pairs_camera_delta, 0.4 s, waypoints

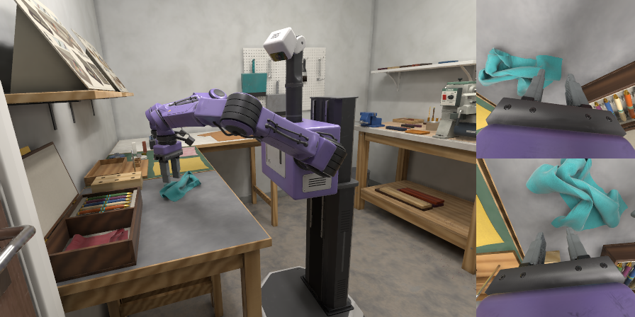R -302 32 1065, 5 96 26, 37 22 -90, 42. L -237 66 924, 5 97 26, -45 25 -86, 42. Base. Camera 376, -5 -97 -26

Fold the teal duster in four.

R: position x=+4 y=+72 z=+17 rotation rx=-1.5 ry=+0.2 rz=-0.5 | L: position x=+4 y=+71 z=+18 rotation rx=+0.9 ry=-0.3 rz=-0.9 | base forward=+0 left=+0 turn_left=+0.0
